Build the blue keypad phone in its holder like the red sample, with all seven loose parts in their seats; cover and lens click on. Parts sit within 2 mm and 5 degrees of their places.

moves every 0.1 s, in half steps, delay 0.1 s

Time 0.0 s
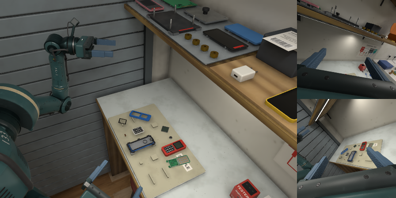C541 R484640328538519591581540458110e433688240 L468599435600507505506486401110e400669433

hold
B503498505
B510492519
B520485537
B528480551
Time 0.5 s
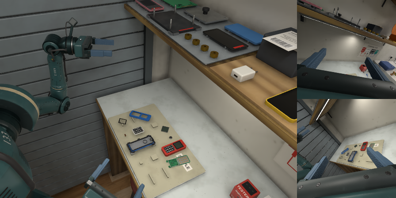C541 R487640331533519593584540462110e441688241 L465599437599507510511486402110e397669431

B533476560
B534476561
B531478557
B525482546
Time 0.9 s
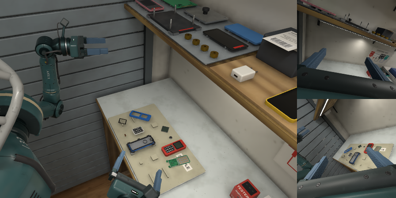C541 R499641341515519597589540478110e470688244 L458599442596507528529487405110e392669424

B516488530
B506495512
hold
hold
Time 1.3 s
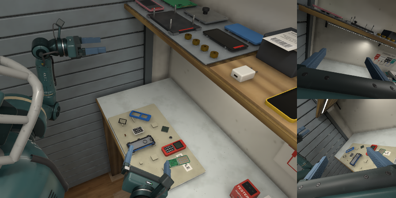C541 R502640345510519598590540483110e478688246 L455599443594507533534486407110e390669421

hold
hold
hold
hold
L511520491497500510460
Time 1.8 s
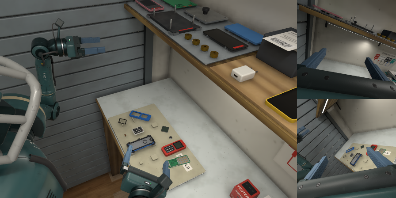C541 R502640345510519598590540483110e478688246 L455599443594507533534486407110e390669421

L525542480495498519460
L536562469491498530460
L545578460487498538460
L549586456487498541460
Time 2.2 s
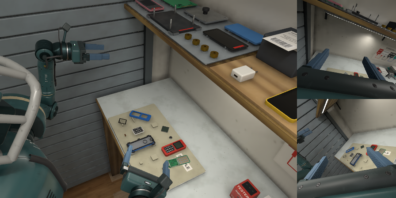C541 R502640345510519598590540483110e478688246 L461610438591525533537488408086e386665423

L549588456488498543460
L547586456488498543460
L544582455488500540460
L537572460488500537460e498408540
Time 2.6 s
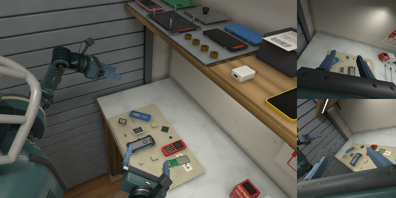C541 R502640345510519598590540483110e478688246 L472629428577556531542492410050e383652430

L531564468489498531467e516426530
L531560471489498529500e560480514
L537568463488500533500
L542574457487500538500e600512500
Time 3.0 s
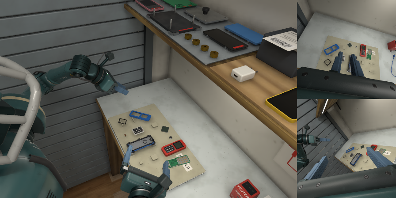C541 R502640345510519598590540483110e478688246 L480644420560575526545495411014e395645435

L536564462489500534500e581496500
L526550469493500526500e556490499
L517536479494500518500e539490497
L511520489496500511500e520496500
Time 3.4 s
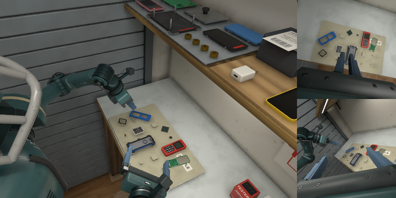C541 R502640345510519598590540483110e478688246 L487657412541589521545500411013e409643434

L503510495
hold
hold
hold
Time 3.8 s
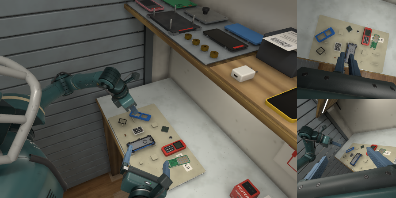C541 R502640345510519598590540483110e478688246 L488659411538590519546500411013e410643434

L501502502500500500511
L506522501
L514546502500502500500
L537564504500504500500
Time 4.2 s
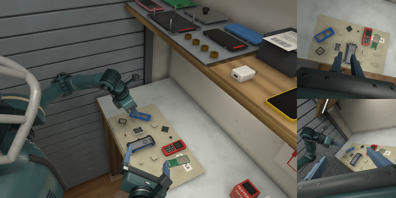C541 R502640345510519598590540483110e478688246 L490664411538591519545500411024e409645434

L559574507500506500500
L576574509499506498500
L586566509500506497500
L591560509502506499500
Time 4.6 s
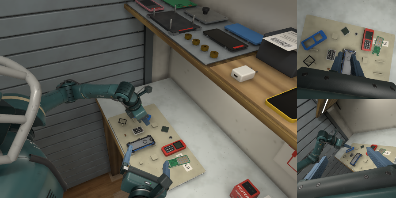C541 R502640345510519598590540483110e478688246 L505680413539591517541500409024e417652429

L593556511502506499500
L593556511500506497500
L587558510500506497500
L570554508502506499500
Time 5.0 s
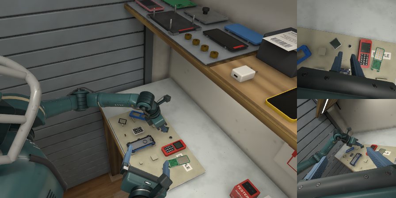C541 R502640345510519598590540483110e478688246 L525693415539591516537500407024e431656422

L549546504502504499500
L527534502500504497500
L511524501
L504512502
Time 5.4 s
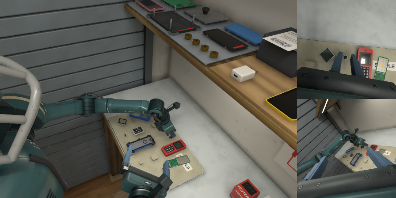C541 R502640345510519598590540483110e478688246 L532701416540590515534500406024e435658418

hold
hold
L500500500
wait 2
L499512498
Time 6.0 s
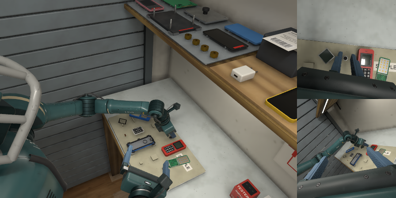C541 R502640345510519598590540483110e478688246 L532702416541590515534500406024e435658417

L496522498
L496522498
L500514500
L500508500
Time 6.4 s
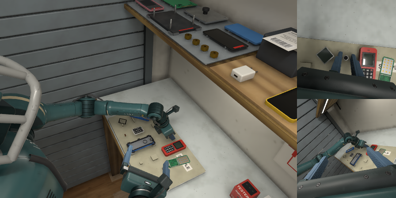C541 R502640345510519598590540483110e478688246 L532706416541590515534500406024e435660417

hold
L500500500
hold
hold
L500500500500500500489
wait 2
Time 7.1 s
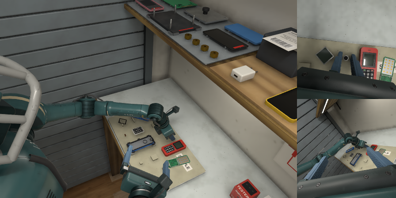C541 R502640345510519598590540483110e478688246 L532706416541590515534500406018e435660417

hold
L500496500
L500488500
L497480500
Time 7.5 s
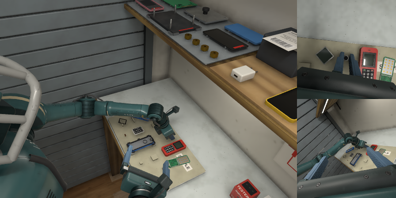C541 R502640345510519598590540483110e478688246 L532706416541590515534500406015e435660417

L493480498
L490486497
L494494499
hold
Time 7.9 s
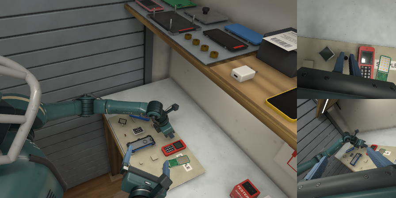C541 R502640345510519598590540483110e478688246 L530702415541590515534500406015e433659418

hold
L492486496500512500500
L481474492500526500500
L462472484500538500500
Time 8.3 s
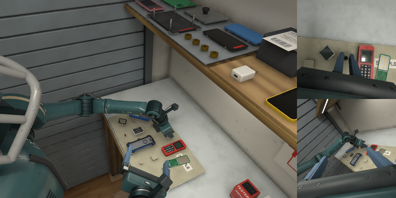C541 R502640345510519598590540483110e478688246 L529700415542590513528500404015e431658420

L444478478498548501500
L432486475498554501500
L428492473498554501500
L428498473498554501500
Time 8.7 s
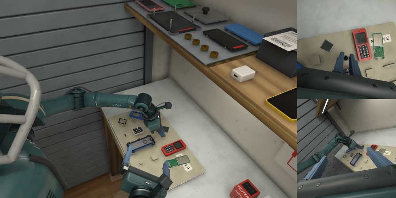C541 R502640345510519598590540483110e478688246 L516696410543590497492500400015e417655428

L432504475498552501500
L444510481497546500500
L458514485497538500500
L477514490500526500500
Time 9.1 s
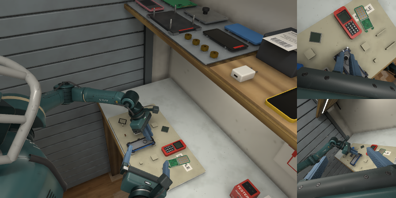C541 R502640345510519598590540483110e478688246 L503697405539590481457500410015e407652431

L489512496500516500500
hold
hold
hold
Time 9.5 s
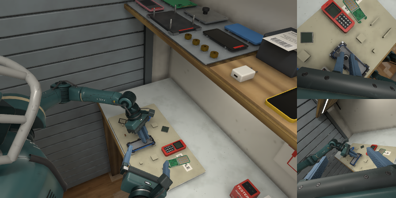C541 R502640345510519598590540483110e478688246 L500698404537590477447500415015e406652431

L502504499
L502510499
L502510499
L500508500
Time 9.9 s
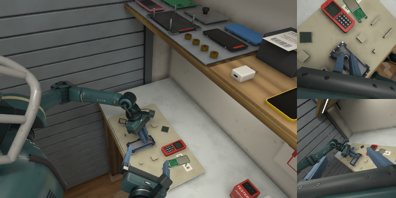C541 R502640345510519598590540483110e478688246 L501700404537590477448500415015e406653431

hold
L500502500
hold
hold
L500500500500500500506
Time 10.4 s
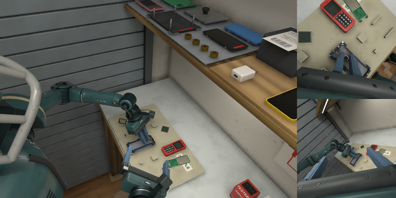C541 R502640345510519598590540483110e478688246 L501701404537590477448500415015e406653431

hold
hold
hold
L500494500
L500486500
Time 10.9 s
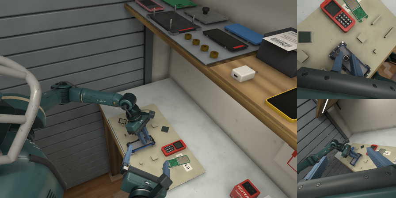C541 R502640345510519598590540483110e478688246 L501701404537590477448500415021e406653431

L500486500
hold
L500498500
hold
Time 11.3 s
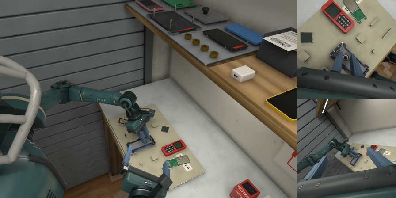C541 R502640345510519598590540483110e478688246 L501698404537590477448500415021e406652431

hold
hold
L500500500500500500485
hold
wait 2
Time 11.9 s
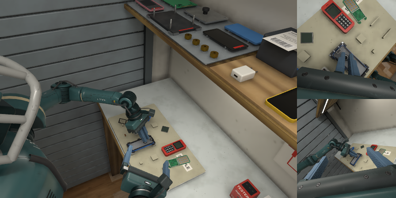C541 R502640345510519598590540483110e478688246 L501698404537590477448500415002e406652431

hold
hold
L502504499
L503512498
L500516497502500499500
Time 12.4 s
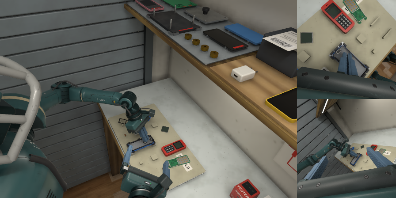C541 R502640345510519598590540483110e478688246 L501699404537590477448500415002e407653431

L500512500
hold
hold
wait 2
L500494500500500500540
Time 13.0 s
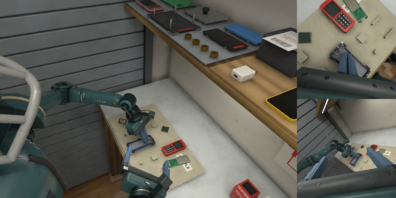C541 R502640345510519598590540483110e478688246 L501701404538590477448501415002e406653431

L502484499500500500540
L508472494501494502540
L517466486502486506535
L536468474506474513500
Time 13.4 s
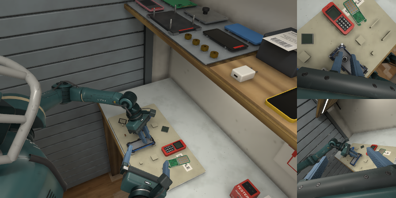C541 R502640345510519598590540483110e478688246 L503695402537591480452500412032e409652431

L552474462508460517500
L559482456508454519500
L561492457506452521500
L559502459505452522500
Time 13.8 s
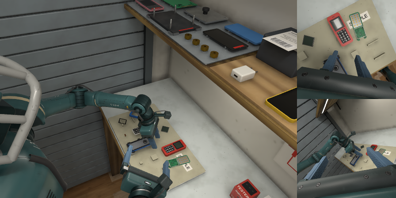C541 R502640345510519598590540483110e478688246 L515691393527596495483500401049e431654423

L558510457502452522500
L556522458500454520500
L552532459499456518500
L540538466498466514500
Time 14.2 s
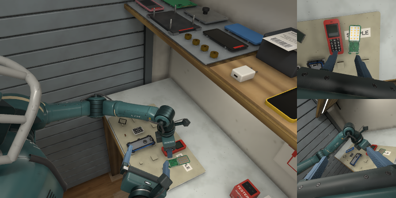C541 R502640345510519598590540483110e478688246 L527696384511599502519500402049e451653407

L527540479497478510500
L514534492498488504500
L505524496
L502512499
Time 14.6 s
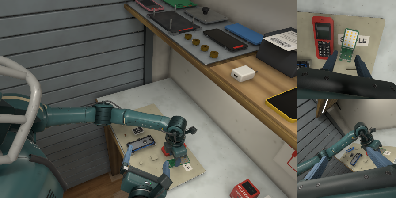C541 R502640345510519598590540483110e478688246 L531703381506600502530500404049e456654401

L502504499500500500500
hold
hold
hold
L498508501
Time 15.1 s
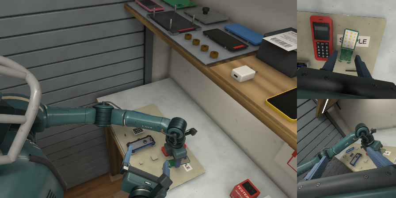C541 R502640345510519598590540483110e478688246 L531704381506600502530500404049e456654401

L498518501
L498518501
L500512500
hold
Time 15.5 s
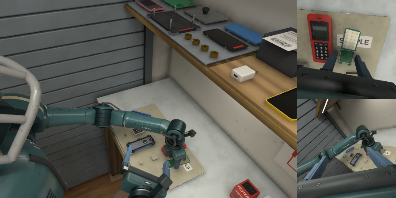C541 R502640345510519598590540483110e478688246 L531707381506600502530500404049e455655400

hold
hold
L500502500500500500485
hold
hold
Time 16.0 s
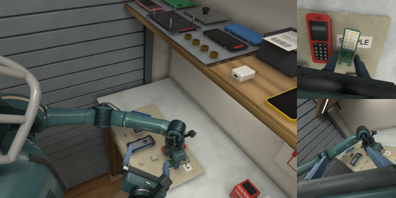C541 R502640345510519598590540483110e478688246 L531707381506600502529500404041e455655400

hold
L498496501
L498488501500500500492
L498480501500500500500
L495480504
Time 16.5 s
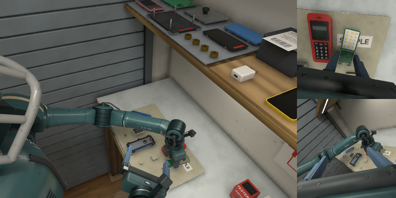C541 R502640345510519598590540483110e478688246 L531705381506600502530500404040e455655401

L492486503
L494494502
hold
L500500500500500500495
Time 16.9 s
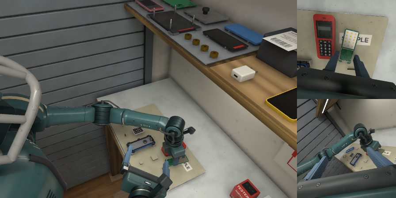C541 R502640345510519598590540483110e478688246 L530703381506600502530500404034e454654402

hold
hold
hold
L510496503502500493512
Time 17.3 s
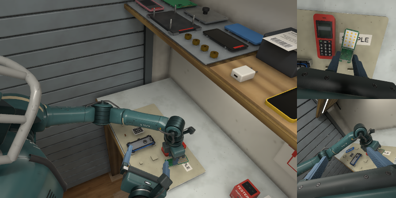C541 R502640345510519598590540483110e478688246 L530703381506600502530500404034e454654402

L517496505503500488500
L514502504503500490500
L508508501
L503508500
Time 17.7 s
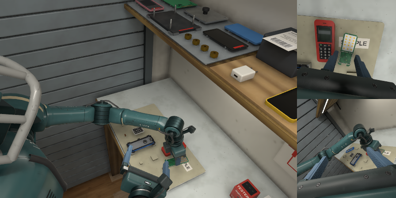C541 R502640345510519598590540483110e478688246 L532703382512599504530500404046e454655403

hold
hold
hold
L500508500
L500516500
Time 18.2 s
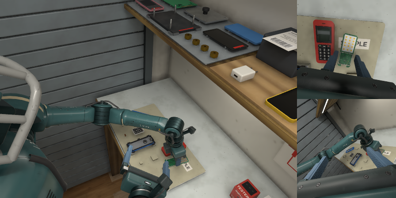C541 R502640345510519598590540483110e478688246 L532704382512599504530500404046e454655403

L500516500
L500510500
L500506500
hold
